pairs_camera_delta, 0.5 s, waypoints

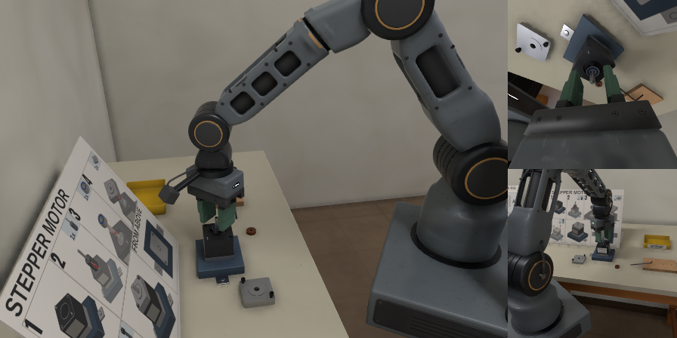R -70 93 799, 1 88 47, -82 -26 51, 36. Base. Camera 560, -1 -88 -47

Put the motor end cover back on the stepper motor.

position x=+20 y=-30 z=-50 rotation rx=-0.1 ry=-11.8 rz=-6.1 grip=+37 | base forward=+0 left=+0 turn_left=+0.0
